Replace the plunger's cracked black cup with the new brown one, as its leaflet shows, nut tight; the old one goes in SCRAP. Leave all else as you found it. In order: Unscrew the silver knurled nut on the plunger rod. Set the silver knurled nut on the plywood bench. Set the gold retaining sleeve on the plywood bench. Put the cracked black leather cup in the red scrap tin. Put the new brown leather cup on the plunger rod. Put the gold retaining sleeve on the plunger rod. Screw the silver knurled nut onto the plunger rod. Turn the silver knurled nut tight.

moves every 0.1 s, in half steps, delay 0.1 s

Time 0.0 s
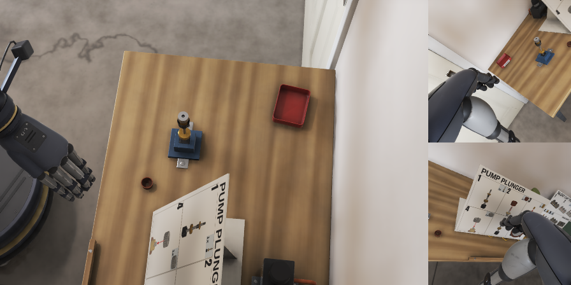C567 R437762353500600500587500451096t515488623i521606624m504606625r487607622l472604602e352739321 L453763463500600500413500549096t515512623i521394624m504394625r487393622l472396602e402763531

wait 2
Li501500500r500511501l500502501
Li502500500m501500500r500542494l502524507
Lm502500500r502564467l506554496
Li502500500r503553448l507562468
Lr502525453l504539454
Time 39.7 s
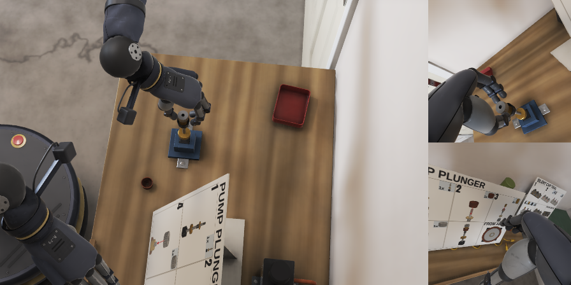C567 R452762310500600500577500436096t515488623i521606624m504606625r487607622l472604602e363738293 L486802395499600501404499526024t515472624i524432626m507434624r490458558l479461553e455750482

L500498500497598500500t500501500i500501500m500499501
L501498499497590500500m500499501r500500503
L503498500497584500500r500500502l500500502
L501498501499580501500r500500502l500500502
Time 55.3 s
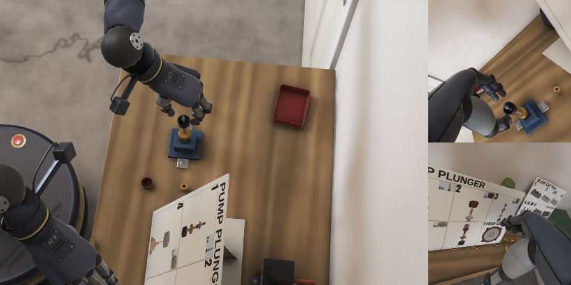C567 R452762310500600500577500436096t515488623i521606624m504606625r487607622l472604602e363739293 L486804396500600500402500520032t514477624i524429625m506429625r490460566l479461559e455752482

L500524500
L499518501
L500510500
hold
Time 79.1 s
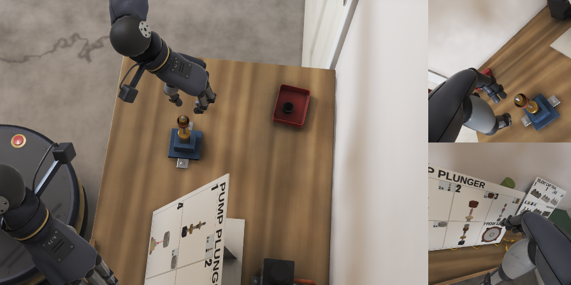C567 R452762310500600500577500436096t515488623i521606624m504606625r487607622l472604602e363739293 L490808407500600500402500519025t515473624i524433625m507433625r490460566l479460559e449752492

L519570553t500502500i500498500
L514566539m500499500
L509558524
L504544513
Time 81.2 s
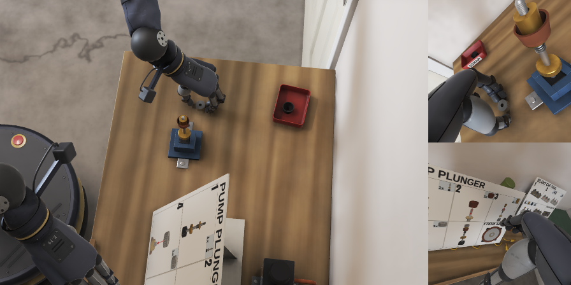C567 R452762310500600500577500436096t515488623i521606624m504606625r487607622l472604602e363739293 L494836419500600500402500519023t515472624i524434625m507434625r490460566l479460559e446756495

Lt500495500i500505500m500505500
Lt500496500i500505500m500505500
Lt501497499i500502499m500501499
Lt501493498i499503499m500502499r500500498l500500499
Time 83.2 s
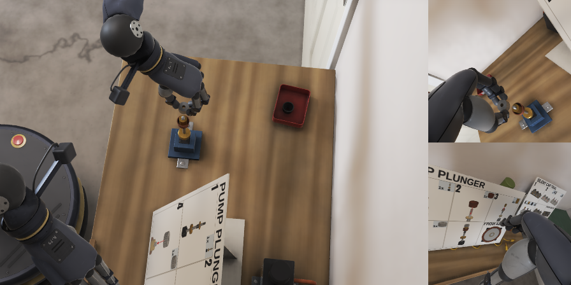C567 R452762310500600500577500436096t515488623i521606624m504606625r487607622l472604602e363739293 L486796396500600500402500519013t514467624i524438625m506439625r490458556l478458551e455748482

L497514497
L500506500
hold
hold
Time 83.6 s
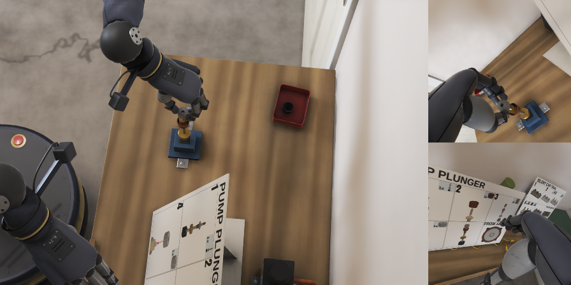C567 R452762310500600500577500436096t515488623i521606624m504606625r487607622l472604602e363739293 L486798395500600500402500519013t514467624i524438625m506439625r490458556l478458551e455749482

hold
L499502499
L497506500
L497510500
L499510499
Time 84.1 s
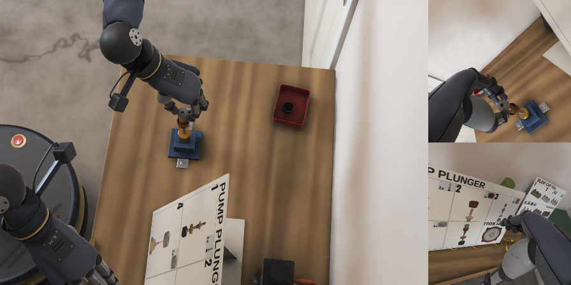C567 R452762310500600500577500436096t515488623i521606624m504606625r487607622l472604602e363739293 L486799395500600500402500519013t514467624i524438625m506439625r490458556l478458551e455749481

L499508499
L500508500
L500510500
L500508500
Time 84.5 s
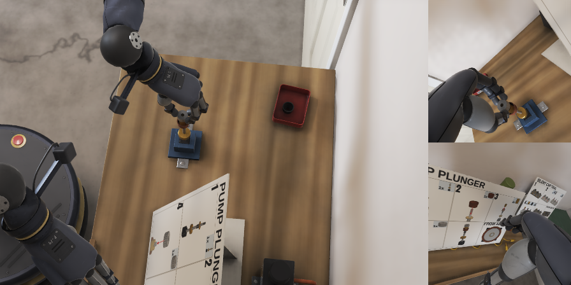C567 R452762310500600500577500436096t515488623i521606624m504606625r487607622l472604602e363739293 L486801395500600500402500519013t514467624i524438625m506439625r490458556l478458551e456750481

L500504500
hold
L499500501
hold
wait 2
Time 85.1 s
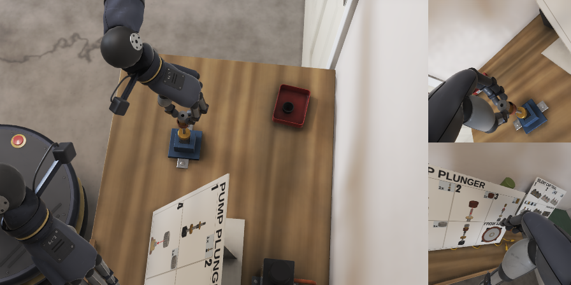C567 R452762310500600500577500436096t515488623i521606624m504606625r487607622l472604602e363739293 L486802395500600500402500519013t514467624i524438625m506439625r490458556l478458551e455750481

L500500500500544500500t501489497i499507498m500505498r500499500
L501498499500586500500t501488496
L503498503500594500500
L503500503499588501500
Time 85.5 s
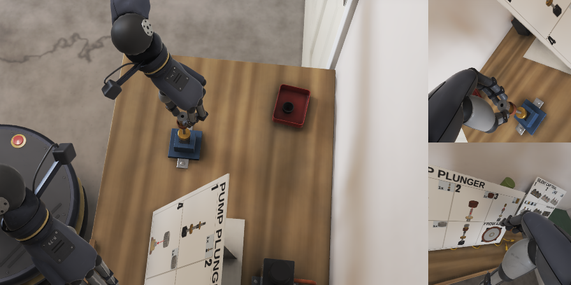C567 R452762310500600500577500436096t515488623i521606624m504606625r487607622l472604602e363739293 L486802395500600501422499563013t515467624i524438625m506439624r490458556l478458551e451751490

L501500501499584501500i498507498r500499499
L501498499497582500500
L501498499497580500500
L500500500500582500500e517498480
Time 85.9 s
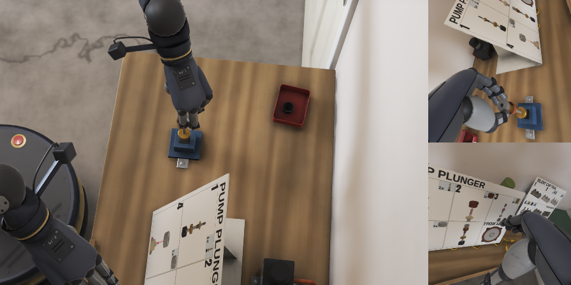C567 R452762310500600500577500436096t515488623i521606624m504606625r487607622l472604602e363739293 L486802395500600501474499596013t515467624i523438625m506439624r490457556l478458551e449751491

L501498501500584500500
L501498499499590501500
L500500497499598501500
L500500497500602500500e541502420
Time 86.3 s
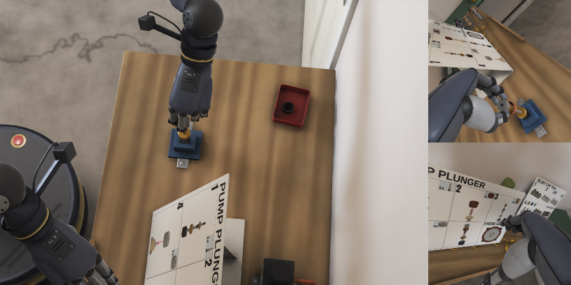C567 R452762310500600500577500436096t515488623i521606624m504606625r487607622l472604602e363739293 L487802396500600500540500592013t515467624i523438625m506439624r490457556l478458551e456752481

L500498500500602500500
L500498500500602500500
L499500499500602500500t500489497
L499500499501578499500t500495499i500504499m500502499e518496427
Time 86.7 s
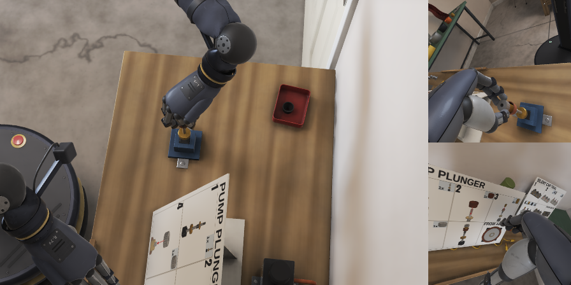C567 R452762310500600500577500436096t515488623i521606624m504606625r487607622l472604602e363739293 L487802395500600499593501538013t515467624i523438625m506439624r490457556l478458551e463753462

L499498499503538500500t500501500i500499500m500499500
L499498501503480500500t500501500i500498500m500498500
L500500503501424499500t500502500i500497500m500497500
L500502506501394499500t500503500i500497500m500497500e471498602
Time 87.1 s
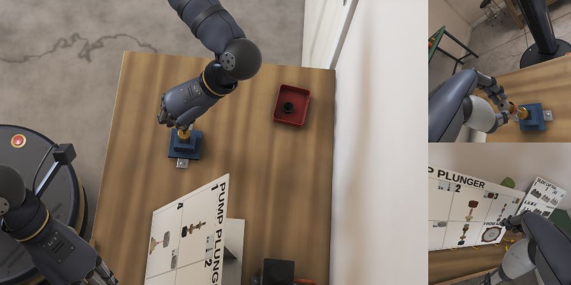C567 R452762310500600500577500436096t515488623i521606624m504606625r487607622l472604602e363739293 L487802395500600500588500547018t514469624i524436625m506437624r490457556l478458551e462753464

L500500506501384499500
L497498503499386499500r500501501l500500501
L497500500499392499500t500502500i500499500m500499500r500501502l500502504
L497500500499400499500m500499500r500502506l500501503
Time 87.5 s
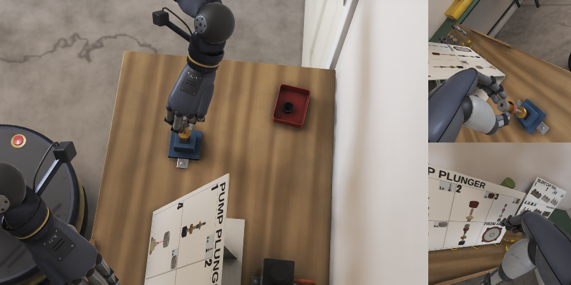C567 R452762310500600500577500436096t515488623i521606624m504606625r487607622l472604602e363739293 L487802396500600501524499597022t515471624i524434625m506434625r490458557l478459552e454752484

L499500499499410499500t500502500i500499500m500498500r500501504l501502505
L499500499499416499500r500503504l501501504
L497500500499420499500r500501505l501501504e486492523
L497498500499420499500l500500502
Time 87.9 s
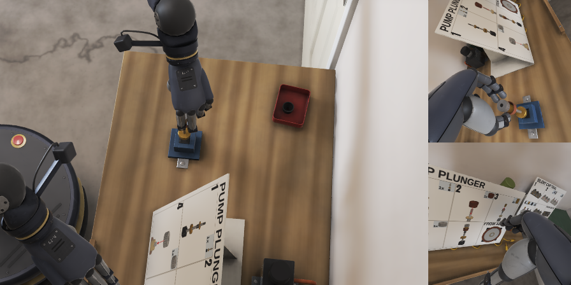C567 R452762310500600500577500436096t515488623i521606624m504606625r487607622l472604602e363739293 L486802396500600501461499592025t514473624i524433625m506433625r490460563l479461558e449751492

L499498499499420499500l500500502
L499500499500416500500
L500502497500410500500r500500501
L500502497500402500500t501498500i500502500m500503500
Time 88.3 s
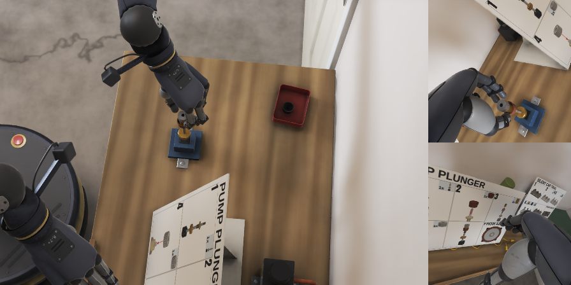C567 R452762310500600500577500436096t515488623i521606624m504606625r487607622l472604602e363739293 L486802396499600500414499551026t514473624i524433625m506432625r490460566l478461560e452751488

L500500497501394499500t501497500m500501500
L500500497501388499500i500503500m500503500
L500500497503384500500t500497500i500505500m500504500e544504390
L499502499503394500500t500497500e533494400
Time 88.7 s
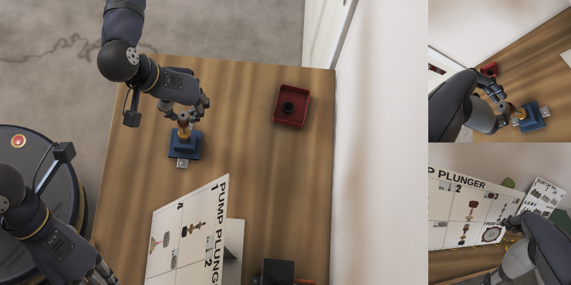C567 R452762310500600500577500436096t515488623i521606624m504606625r487607622l472604602e363739293 L486802395500600499405500470019t515470624i524436625m506436625r490460566l479461560e461752469

L499500499503436500500i500504500m500504500
L497500500503490500500t500501500i500501500m500499500
L498500504501550501500t500495499i500502499m500502499r500500499l500500499e491488541
L498500504500594503500t501489497i499504498m500504498r500500497l501500497
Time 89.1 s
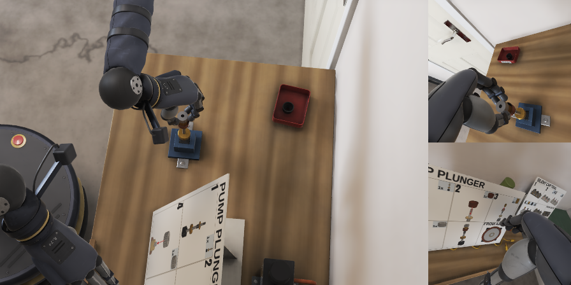C567 R452762310500600500577500436096t515488623i521606624m504606625r487607622l472604602e363739293 L486802395500600500408500460016t515470624i524439625m506437625r490460566l478461560e462751466

L498500504501612501500t501487496i499505498m500506498
L498500504500614500500i499506499m500507498r500500497
L499500501500608500500r500500497l501499497
L500500500499602501500t499490497i499506498
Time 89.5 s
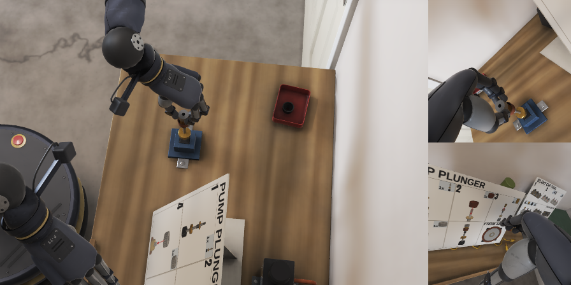C567 R452762310500600500577500436096t515488623i521606624m504606625r487607622l472604602e363739293 L486803395500600501408499540013t516467623i523441625m506438625r490460562l479461556e453751485

L501500501499592501500t499489497i499505498r500500497
L503500503497584500500r500500497l500500498
L501500501497582500500
L501500501499580501500r500499497l500500498
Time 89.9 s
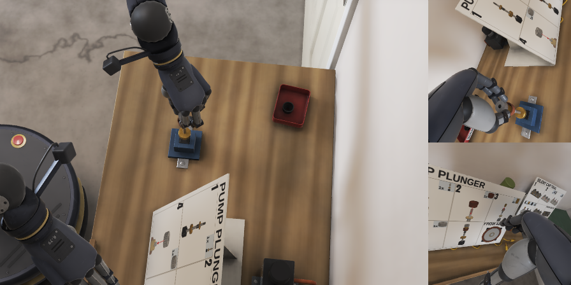C567 R452762310500600500577500436096t515488623i521606624m504606625r487607622l472604602e363739293 L486803395500600501452499588013t516467624i523441625m506438625r490460559l479460553e449751492

L503500500499580501500
L501500499499582501500
L501500499499588501500r499499499l500499499e527502459
L501500499500596503500
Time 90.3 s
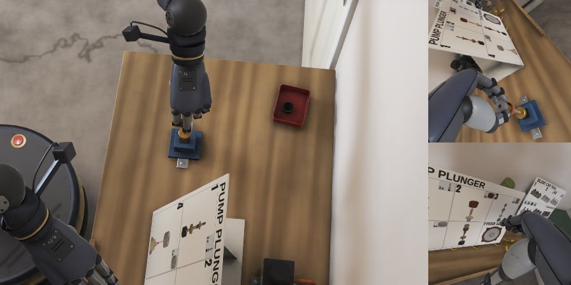C567 R452762310500600500577500436096t515488623i521606624m504606625r487607622l472604602e363739293 L486803396500600501513499599013t516467624i523441625m506438625r490459557l479460552e452752487

L501500499501604501500
L501500499499610501500t498489497i499504499r500498499l500499499e543508407
L500500497499614501500
L500500497501616501500e532490393
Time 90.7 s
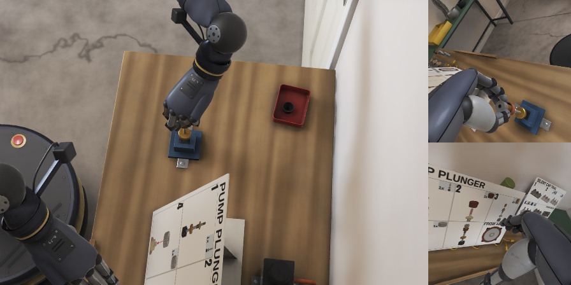C567 R452762310500600500577500436096t515488623i521606624m504606625r487607622l472604602e363739293 L487803395500600499587500549013t515467624i523441625m506438625r490457556l478458551e461753468

L500500497501586501500
L501498499503538500500
hold
Lt499491497i500503499m500506497
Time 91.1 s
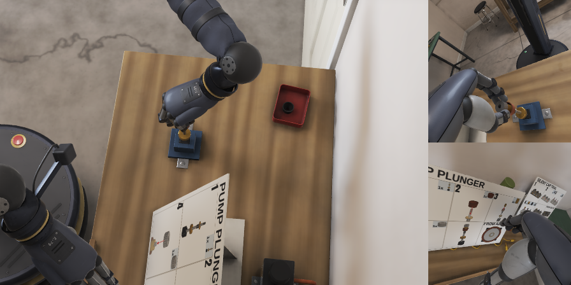C567 R452762310500600500577500436096t515488623i521606624m504606625r487607622l472604602e363739293 L487803395500600500597500523013t515467624i523441625m506438625r490457556l478458551e464752458

L499500501500500500500t499493498i500502499m500505498
hold
Lt499495499i500501500m500503499
L500500500500502500500t500498500m500501500
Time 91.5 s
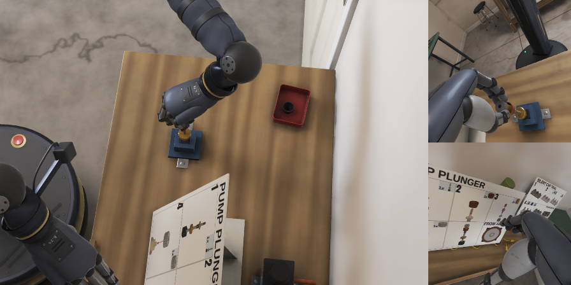C567 R452762310500600500577500436096t515488623i521606624m504606625r487607622l472604602e363739293 L487803395500600500597500523014t515468624i524441625m507438625r490457556l478458551e464752458

L500500500500492500500t500501500i500499500m500499500
L500500500500448500500t500502500i500498500m500498500
L500500503501404499500t500503500i500496500m500497500
L498500504500386500500t500504500i500496500m500496500e468496605
